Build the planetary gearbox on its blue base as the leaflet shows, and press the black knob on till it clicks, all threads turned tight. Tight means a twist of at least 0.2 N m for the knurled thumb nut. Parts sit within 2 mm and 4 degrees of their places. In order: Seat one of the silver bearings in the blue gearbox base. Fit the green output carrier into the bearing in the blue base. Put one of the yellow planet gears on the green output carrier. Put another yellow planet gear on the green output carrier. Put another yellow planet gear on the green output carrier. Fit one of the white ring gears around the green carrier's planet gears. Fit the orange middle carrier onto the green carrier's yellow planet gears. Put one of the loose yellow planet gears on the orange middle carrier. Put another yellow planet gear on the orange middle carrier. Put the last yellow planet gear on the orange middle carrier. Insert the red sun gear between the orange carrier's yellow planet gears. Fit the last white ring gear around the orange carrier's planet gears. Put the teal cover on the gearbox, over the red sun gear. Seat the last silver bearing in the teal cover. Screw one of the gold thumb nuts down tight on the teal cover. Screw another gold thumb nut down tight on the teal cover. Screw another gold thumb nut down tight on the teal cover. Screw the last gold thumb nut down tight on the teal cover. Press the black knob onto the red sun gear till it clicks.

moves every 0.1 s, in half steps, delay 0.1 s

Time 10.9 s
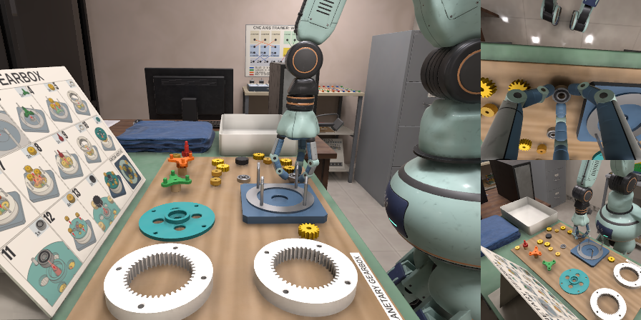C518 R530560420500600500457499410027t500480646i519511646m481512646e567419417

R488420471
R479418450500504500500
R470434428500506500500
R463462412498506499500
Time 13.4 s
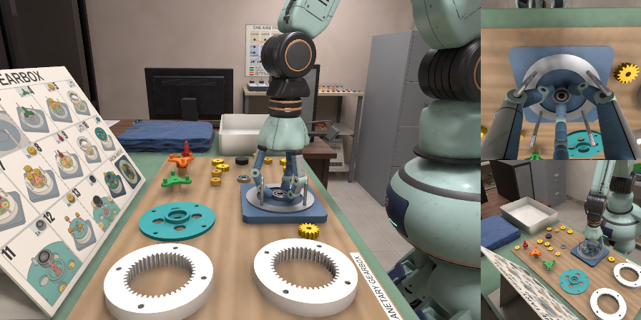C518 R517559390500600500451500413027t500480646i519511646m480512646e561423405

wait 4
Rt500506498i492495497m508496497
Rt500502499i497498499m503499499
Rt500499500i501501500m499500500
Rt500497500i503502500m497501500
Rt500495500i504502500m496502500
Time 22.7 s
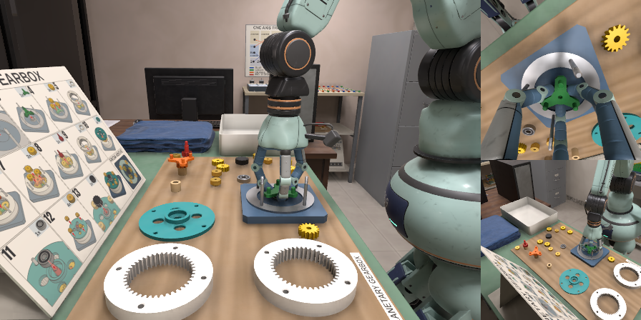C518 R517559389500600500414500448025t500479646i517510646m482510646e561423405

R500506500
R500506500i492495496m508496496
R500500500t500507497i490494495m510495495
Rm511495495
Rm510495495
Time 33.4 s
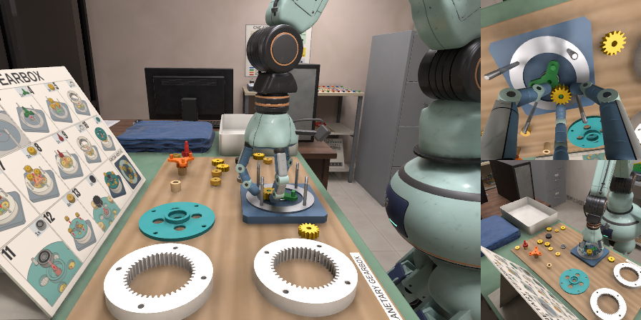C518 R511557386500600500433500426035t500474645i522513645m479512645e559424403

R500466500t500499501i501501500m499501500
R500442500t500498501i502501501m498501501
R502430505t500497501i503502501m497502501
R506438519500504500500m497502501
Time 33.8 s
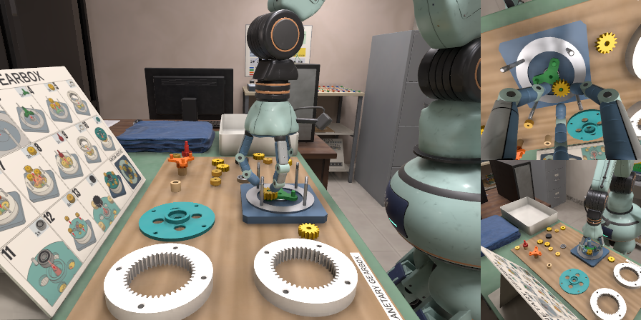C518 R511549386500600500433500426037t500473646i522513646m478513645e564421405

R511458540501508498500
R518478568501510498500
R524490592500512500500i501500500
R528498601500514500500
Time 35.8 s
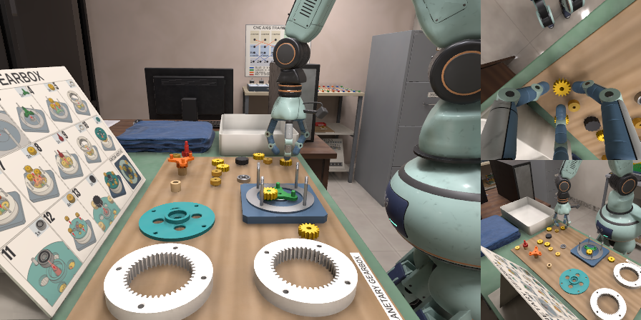C518 R529558453500600500409500458042t500471646i525515646m475515646e568421429

R499518497500508500500
R499520497
R501520498t500504500i496498500m503498500
R500516500
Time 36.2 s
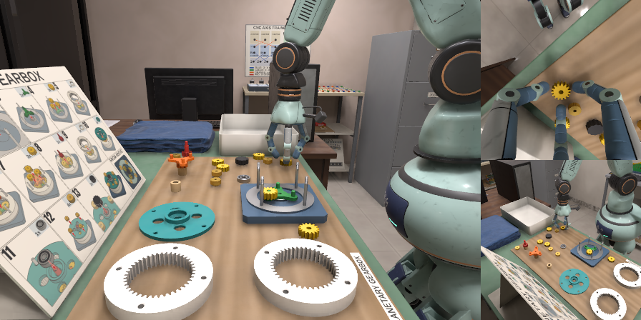C518 R529561453500600500408500461042t500471646i525515646m475515646e565422430

R500508500t500504500i496498500m504498500
R500504500i497498499
Rt500505499i493496498m507496498
Rt500501500i498499500m502499500
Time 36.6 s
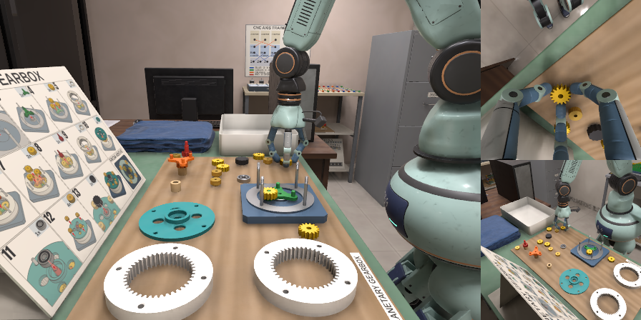C518 R529563452500600500408500461034t500475646i521513646m479513646e564423431

Rt500504499i495497498m505497498
Rt500507498i492495497m508495497
Rt500507497i491495496m509495496
Rt500507497m509495496
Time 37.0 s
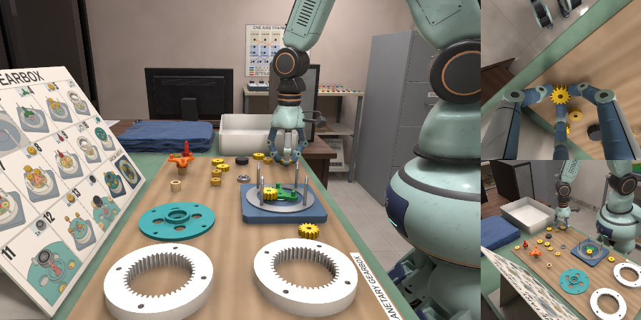C518 R529563452500600500408500461026t500478646i518510645m482510645e563424431

hold
Ri492495497
Rt500506498
R500498500
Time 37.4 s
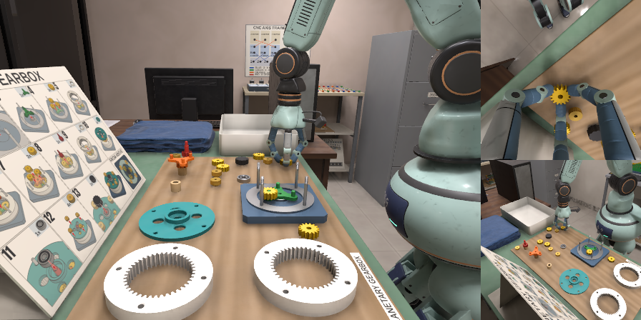C518 R529563453500600500408500461025t500479645i517510645m482510645e563424431

R500492500
R500482500
R499464497
R499450488500502500500
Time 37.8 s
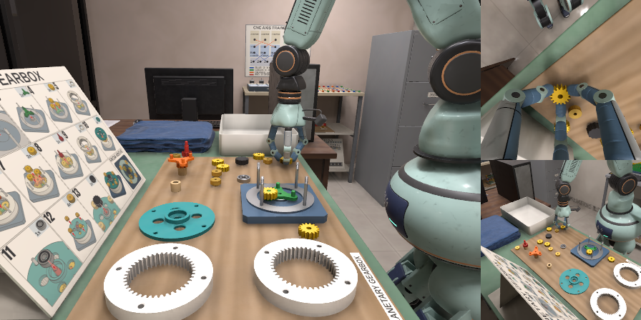C518 R529561452500600500408500461025t500479646i517510646m482510645e565423430

R495440461500504500500
R493436435500506500500
R490444416498506499500
R489458409498506499500
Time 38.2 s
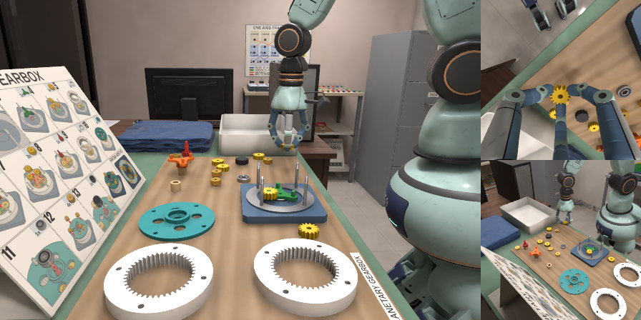C518 R528549445500600501407500464025t500479646i517510646m483510645e575416422

R489468401498508499500
R488476399498508499500
R489482397497508501500
R490486395497508501500
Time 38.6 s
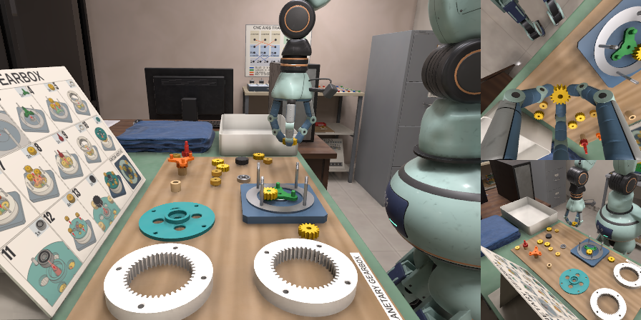C518 R526540421500600501405501469025t500479646i517510646m483510645e584413415

R488490394498508499500
R488496394498508499500
R487504396497506501500
R490514407496506500500
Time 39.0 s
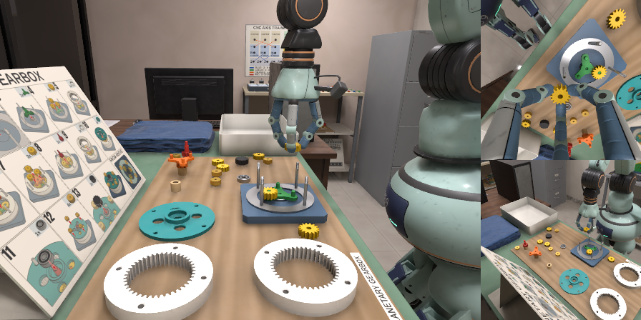C518 R524539399500600502403500475025t500479646i517510646m483510645e582413411

R492532433
R495550461498502499500
R498554483
R500548496
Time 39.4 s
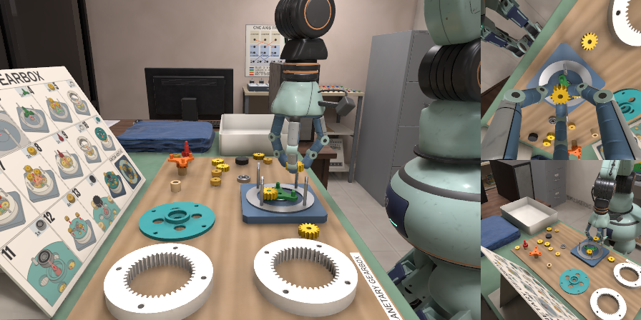C518 R523545387500600501403501477025t500479646i517510646m483510645e574416407

R502528501
R502510501
hold
hold
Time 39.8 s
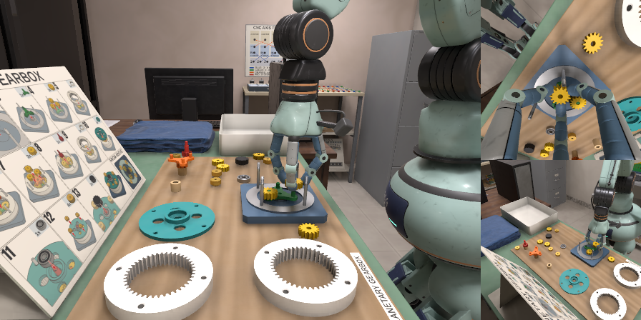C518 R523551386500600501403501478025t500479646i517510646m483510645e569418405

hold
R500502500499498502500
R500506500499496502500
R499508502
R499510502
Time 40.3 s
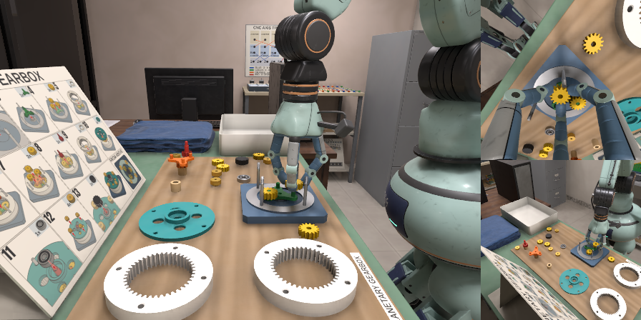C518 R523552386500600500403500476025t500479646i517510646m483510645e569418405

R500510500i491495496m508496497
R500510500
R500510500
R500510500
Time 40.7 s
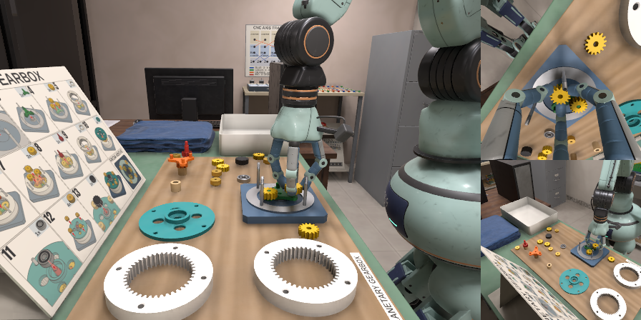C518 R523554386500600500403500476025t500479646i517510645m482510645e567419404

R500510500
R500510500
R500508500
R500506500
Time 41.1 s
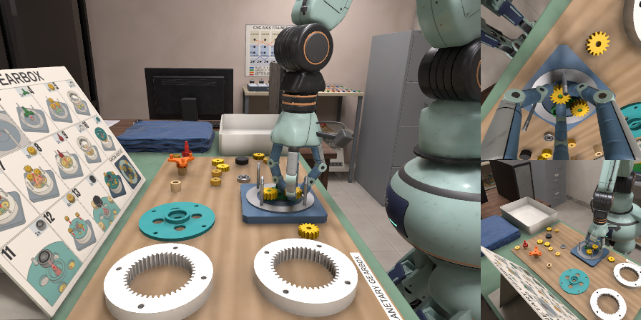C518 R523556386500600500403500476025t500479646i517510645m482510645e565420404

R500506500
R500500500
hold
hold
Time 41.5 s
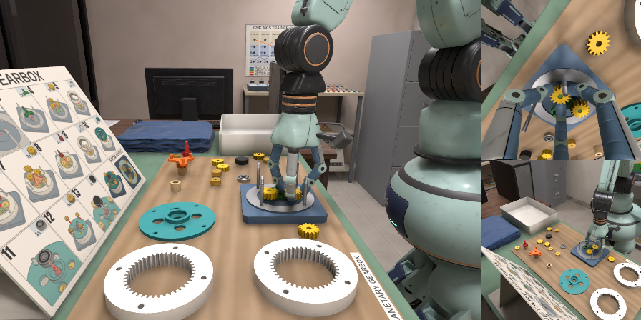C518 R522557386499600500403499476025t500479646i517510645m482510645e565420404

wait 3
Rt500505498i493496497m506497498
Rt500502499i498499499m502499499
Rt500499500i501501500m499501500
Rt500497500i503502500m497502500
Rt500495500i504502500m496502500
Rt500496500
Rt500498500i502501500
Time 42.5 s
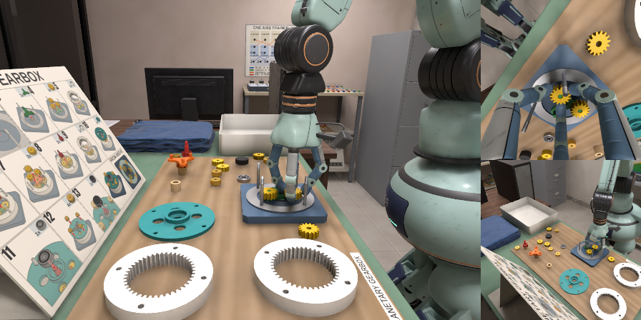C518 R523557386500600500403500476031t500476646i519511646m480511645e565420404

Rm498501500
hold
Rm498501501
R500498500m499501501
R500486500
R500470500i501501500
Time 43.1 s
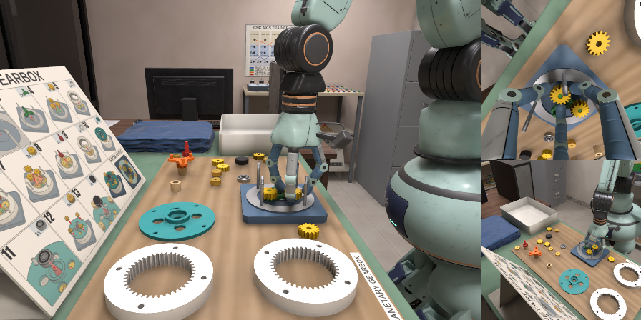C518 R523556386500600500403500476036t500474646i521512646m477513646e565420404

R500444500t500499500i502501500m499500500
R498426504501498498500t500497501i504502501m498501501
R485434519501492498500
R471454541500488500500
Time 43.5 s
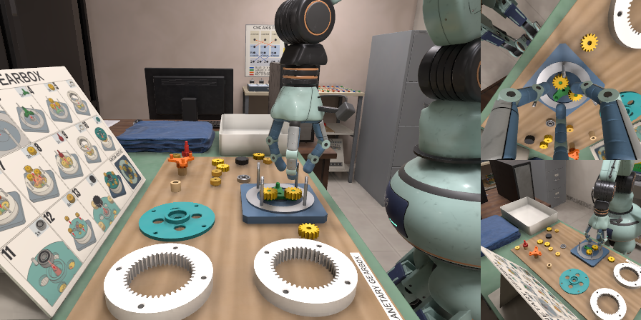C518 R522543387500600500403500474039t500472646i524514646m476514646e574416407

R454474566500480500500m499501500
R444488586500474500500
R440502593501472498500
R439508594502470501500m499500500
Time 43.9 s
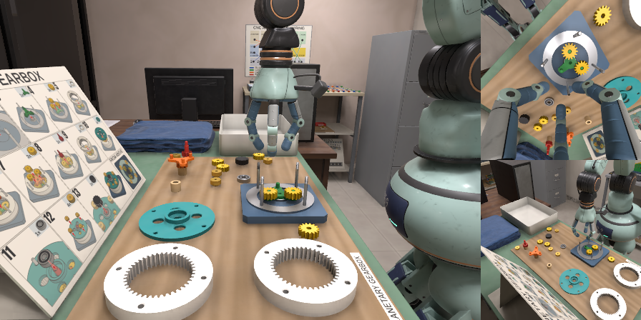C518 R512538402500600499409500459042t500471647i525514647m475515647e575416411

R439514594502468501500
R441520591502466501500
R441528591502466501500
R442536589502468501500
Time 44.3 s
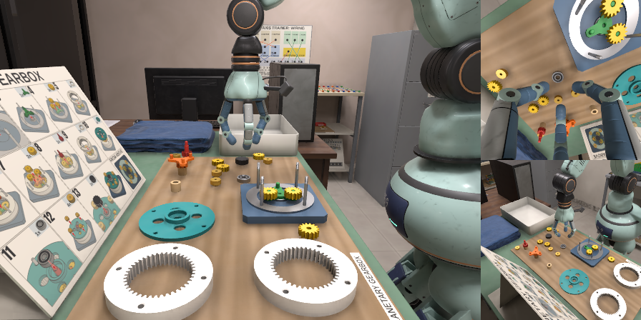C518 R499541422500600499421500438043t500471647i525514647m474514647e565420416

R445550582502472501500
R454560571502476501500
R471560546502480501500
R486554522503486504500
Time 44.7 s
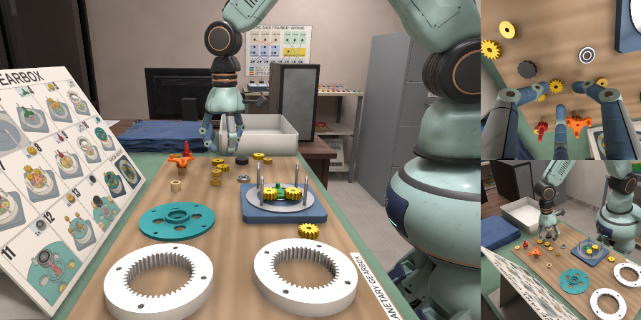C518 R488552438501600499435500424043t500471647i525514647m474514647e552430424

R497534505
R500512500502498501500
hold
hold
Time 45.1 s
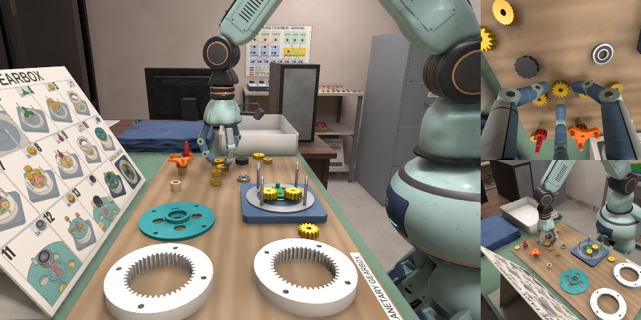C518 R487558440500600500439500421043t500471647i525514647m474514647e547434425

R500502500500488500500
R500504500500476500500
R497506501500472500500
R497508501500474500500
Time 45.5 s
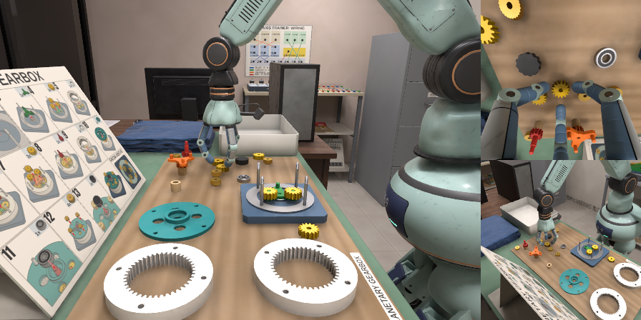C518 R487558440500600500448500414043t500471647i525514647m474514647e547434425

R500516500500484500500
R500522500t500505500i496498500m505498500
R500518500t500503499i496498499m504498499
R500510500t500505500i496498500m504498500
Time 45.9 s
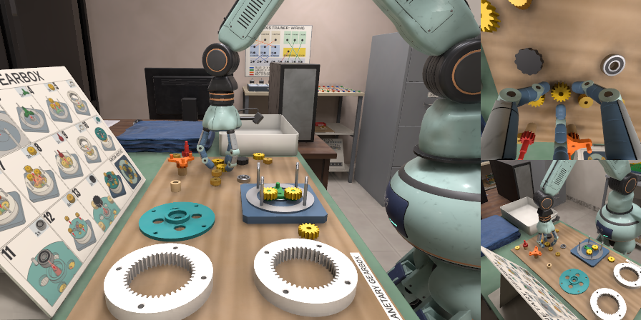C518 R487562440500600500457500410039t500473647i524514647m476514647e545436426

Rt500503499i496498499m504498499
Rt500502500i499499500m501499500
Rt500502499i496498499m504497499
Rt500503501i497498501m503498501
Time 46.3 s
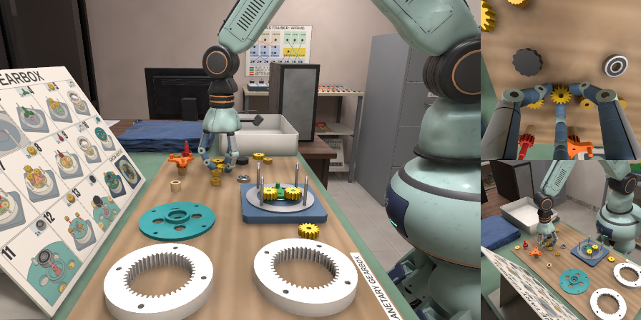C518 R487562440500600500457500410031t500476646i520512646m480512646e544437426

Rt500504501
Ri497498501m504498501
Rt500501499i497498498m503498498
Rt500504497i493496496m508496496
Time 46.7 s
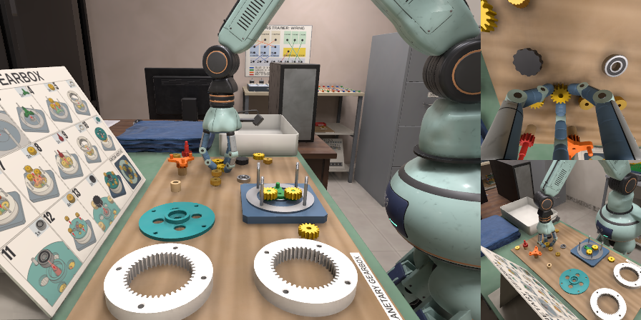C518 R487562440500600500457500410027t500479647i518511647m482510648e545437426

Rt500508496i489494494m511494494
hold
Ri490495495
Rt500507497
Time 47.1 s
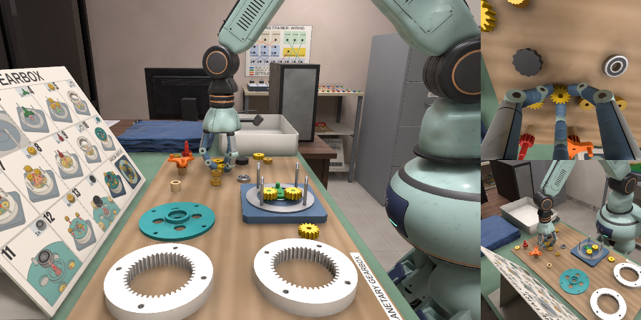C518 R487562440500600500457500410025t500479646i517510646m483510646e544437426

hold
hold
R500492500
R501480498
R503456495500496500500
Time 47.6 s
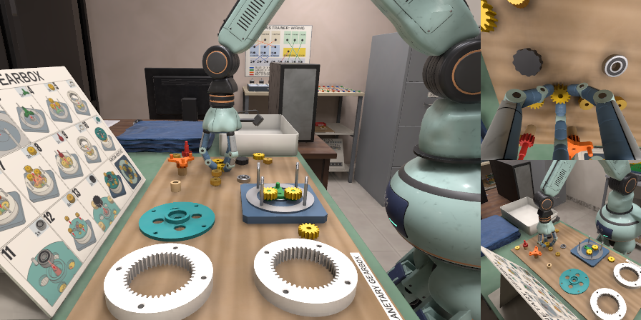C518 R487562440500600500457500410025t500479646i517510646m483510646e545436426

R509438487500492500500
R524430463500486500500
R542432438500480500500
R554446420498478499500
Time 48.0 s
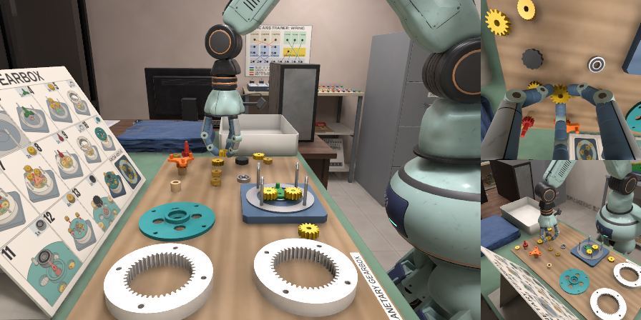C518 R489550436500600500462500407025t500479646i517510646m483510646e553429423

R560460412498474499500
R562474408499472497500
R563484407499474497500
R563494407498474499500
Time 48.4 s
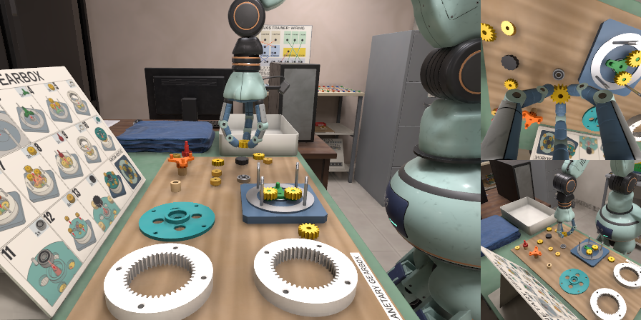C518 R502541418499600500480500402025t500479646i517510646m483510646e566420415

R562504408498476499500
R550522427498482499500
R534538448498486499500
R518550474
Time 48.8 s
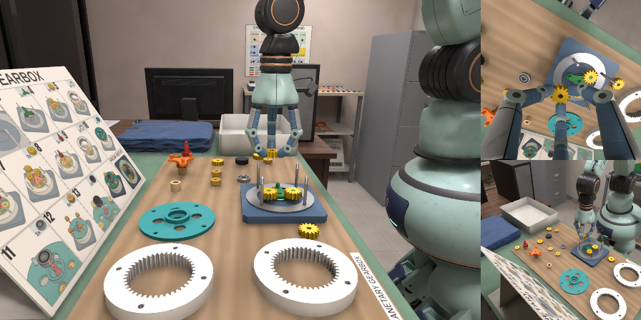C518 R515542399499600500497500400025t500479646i517510646m483510646e574416410

R506552492
R500532500
R500512500
hold
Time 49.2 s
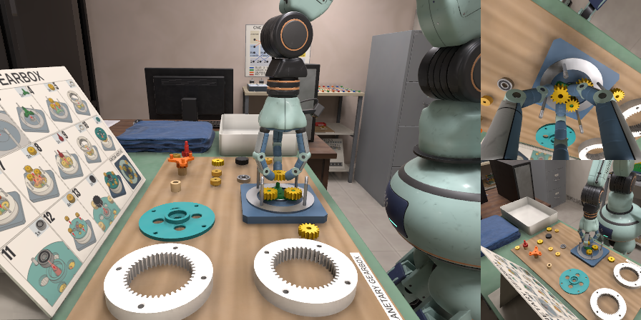C518 R517551396500600500500500400025t500479646i517510646m483510646e567419408

Ri492494496
R500500500500498500500
R501502503500496500500
R501504503500494500500
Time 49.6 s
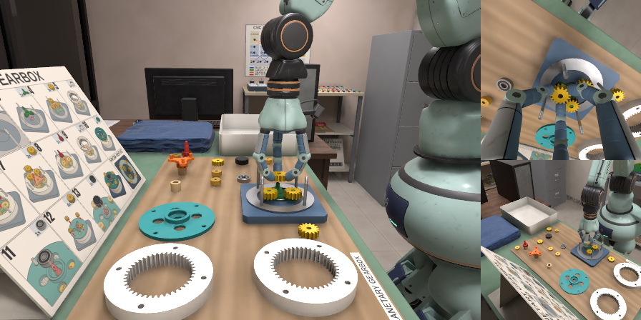C518 R517551396500600500501500400025t500479646i517510646m483510646e567419408

R501506503
R500508500500498500500
R500510500
R500510500
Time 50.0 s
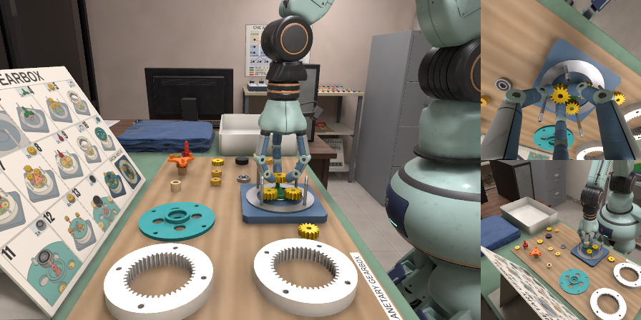C518 R517553396500600500504500400025t500479646i518509646m483510646e566420408

R500510500
R500510500
R500510500
R500508500i491496496
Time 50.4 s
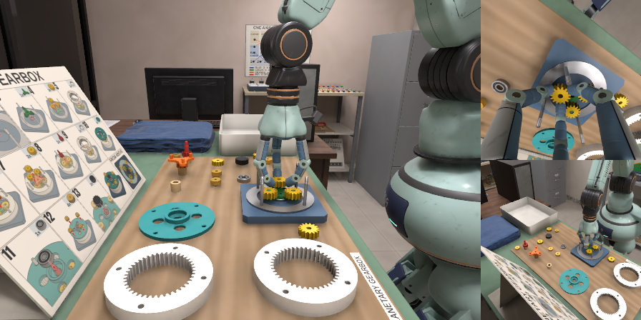C518 R517555396500600500504500400025t500479646i518509646m483510646e565421408

R500508500
R500508500
hold
hold
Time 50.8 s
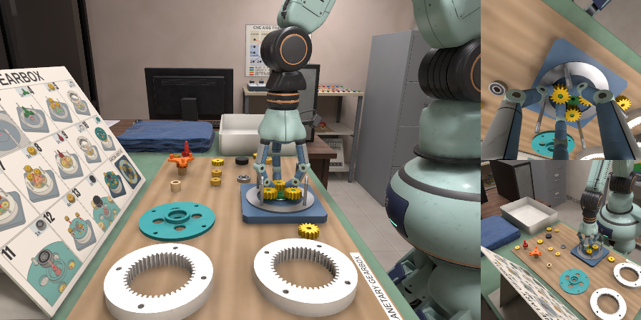C518 R517557396500600500504500400025t500479646i517510646m483510646e563421408

R498502499
Rt500506497i493496497m507495496
R497500501t500502499i498499499m502498499
Rt500499500i501501500m499501500
R498502499t500497500i503502500m497502500
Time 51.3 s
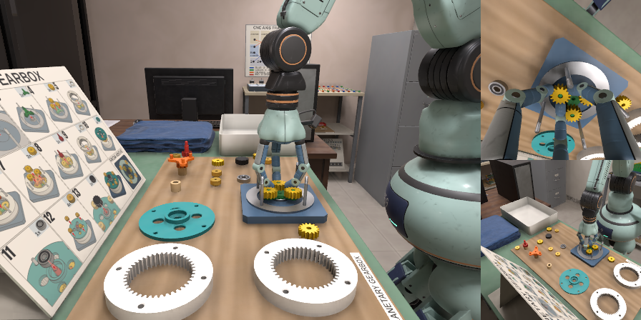C518 R517557396500600500504500400026t500478646i518510646m482510646e563421408

Rt500496500i503502500m496502500
Ri503502500m497502500
Rm497502500
Rt500499500i502501500
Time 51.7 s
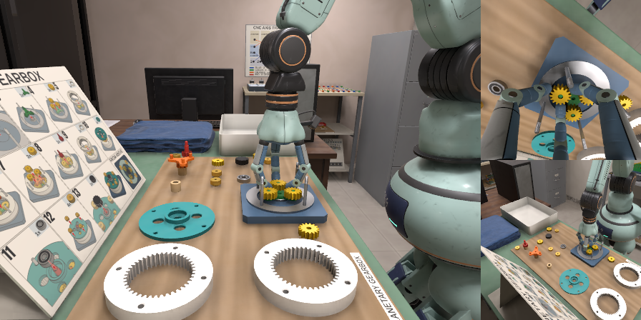C518 R517557396500600500504500400034t500474646i521512646m479512646e563422408

Ri502501501m498501501
Rt500499501
R500496500
R500486500
R500472500
R500458500
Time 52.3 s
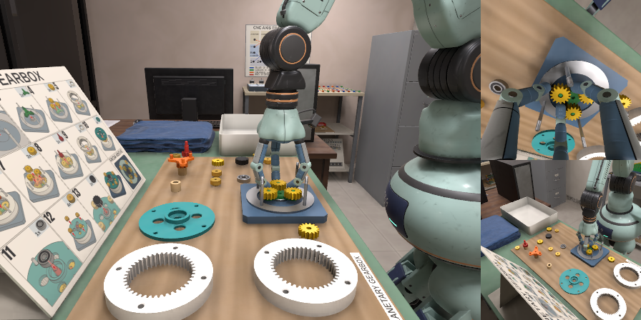C518 R517556396500600500504500400038t500473647i523513647m477513647e564421408

R500448500
R499444497
R500446491t500495500i504503500m496503500
R500456475500498500500t500483500i515509500m485509500
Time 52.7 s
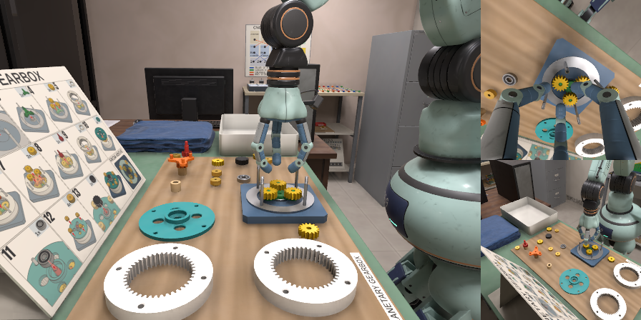C518 R517545396500600500504500400038t500473647i523513647m477513647e572417409

R500470457t500472500i524514500m476514500
R499484445501496498500t500465500i531518500m469518500
R499490443t500462499i534520499m466520499
R500494444500496500500t500474500i527515499m473516499
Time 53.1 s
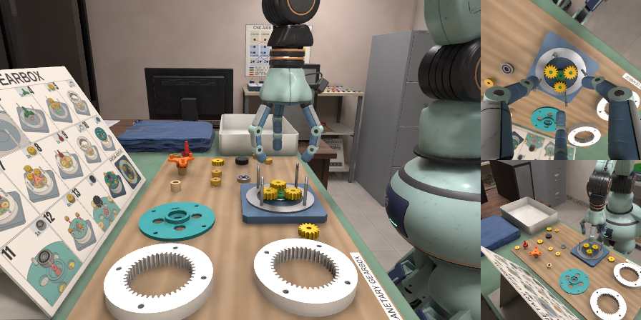C518 R517538388500600500505500400088t500447648i544526648m456525648e576415408

R501496442t500485499
R503500443498496499500t500493499
R501502442498494499500t500496499i501501500
R499502441498494499500t500498500
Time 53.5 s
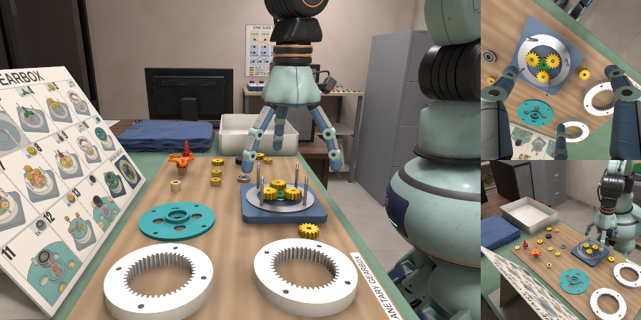C518 R517537375500600501508501400142t500420647i571541647m429541647e575416404

R501504442498496499500
R501508442500496500500t500501500
R501510442500494500500
R500512444497494501500
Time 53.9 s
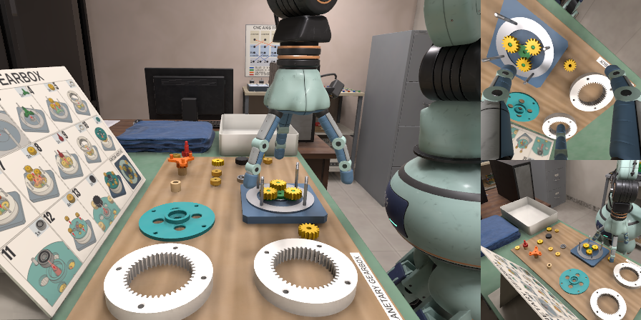C518 R518538362500600501511501401142t500418647i571541647m429541647e571418399

R501514446497496501500
R502516445500496500500
R502520445500496500500
R501526446498496499500
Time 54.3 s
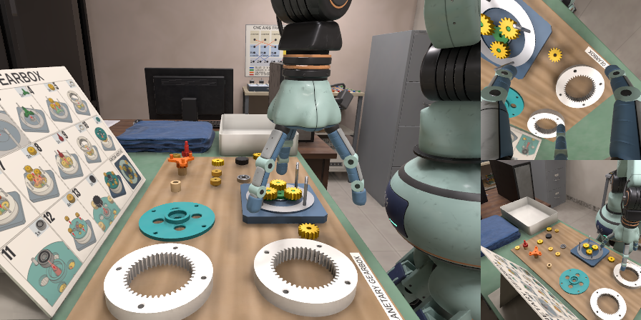C518 R518541349500600501516501401142t500418646i571541647m429541647e566422390

R500530453498496499500
R502536458499496502500
R501542464499496502500
R500546478
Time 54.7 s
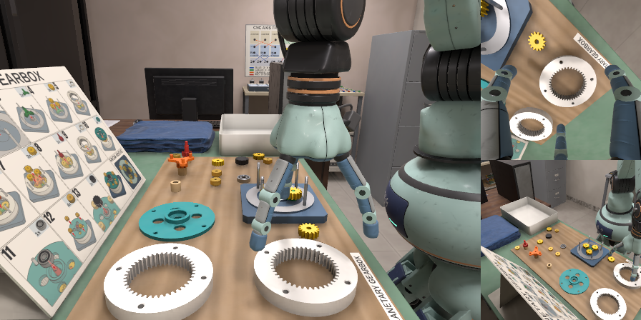C518 R518547339500600501518501402142t500418646i571541647m429541647e563426384

R499544488
R500526496
R500508500
hold
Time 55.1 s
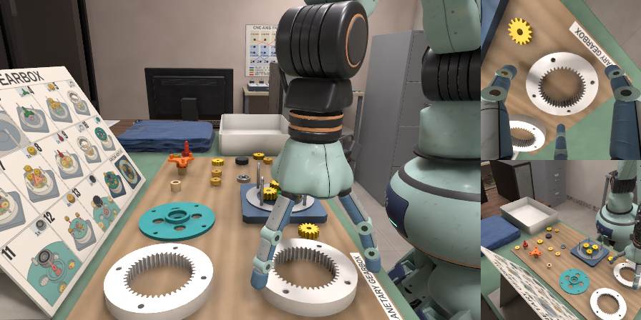C518 R518556336500600500519500402142t500418646i571541647m429541647e559430379

hold
R501510498500498500500
R502518496
R502524496
